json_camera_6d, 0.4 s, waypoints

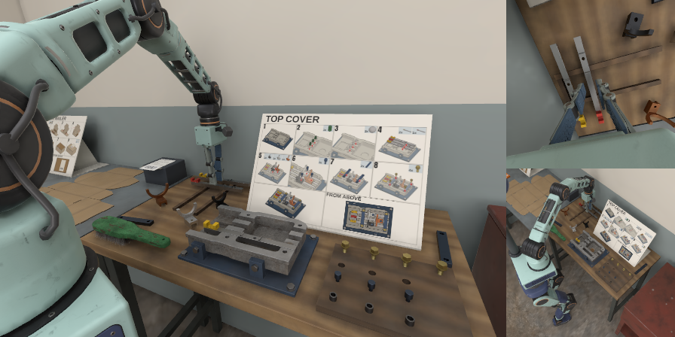R -128 29 886, 6 94 33, -45 32 -83, 27. Base. Camera 360, -6 -94 -34
{"arm": {"position": [-0.128, 0.029, 0.886], "rotation": [0.892, 0.101, -0.441, -0.448, 0.324, -0.833], "gripper": 0.027}, "base": [0.000, 0.000, 0.000]}

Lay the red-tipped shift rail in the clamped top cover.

{"arm": {"position": [-0.126, 0.045, 0.892], "rotation": [0.892, 0.099, -0.442, -0.449, 0.325, -0.833], "gripper": 0.027}, "base": [0.000, 0.000, 0.000]}
